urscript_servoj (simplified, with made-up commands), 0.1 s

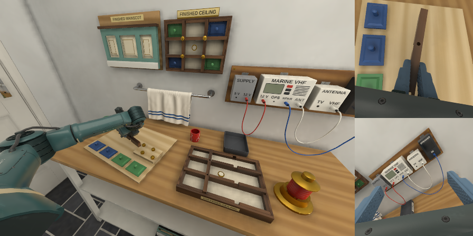R joints -17 53 76 138 -101 68 36, 345 -437 408, 100 4 -7, 1 -92 -40, 110. L joints 67 60 -71 95 -141 98 99, 521 467 97, 23 60 -76, 94 -35 0, 13. Torso joints 296. Base. Head 21 30. Camera 114 32 500, 81 31 -50, 35 -94 0
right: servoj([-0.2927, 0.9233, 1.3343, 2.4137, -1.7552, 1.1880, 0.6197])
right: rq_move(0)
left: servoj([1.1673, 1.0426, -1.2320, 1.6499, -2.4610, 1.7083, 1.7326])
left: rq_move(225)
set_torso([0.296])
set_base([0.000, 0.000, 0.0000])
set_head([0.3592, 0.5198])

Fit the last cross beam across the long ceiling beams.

left: servoj([1.1821, 0.9912, -1.2447, 1.7816, -2.4571, 1.7588, 1.7424])
left: rq_move(255)
set_base([0.000, 0.000, 0.0003])
